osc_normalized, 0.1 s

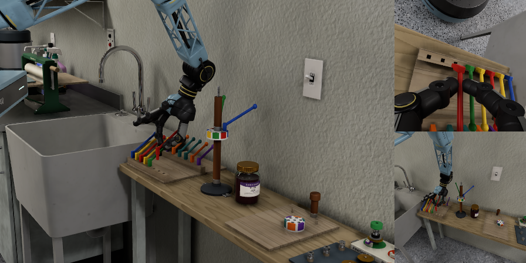R 596 302 123, -41 7 -91, -67 66 35, 1, tips 0 -14 175, 30 118 163, 0 11 177, -30 126 155. Camera 579 -1423 612, 7 96 -25, 100 -7 1

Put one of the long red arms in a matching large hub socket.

[0.030, -0.090, 0.117, 0.000, -0.001, -0.070, 1.00, 0.000, 0.000, 0.000, 0.000, 0.000, 0.000, 0.000, 0.000, 0.000, 0.000, 0.000, 0.000]
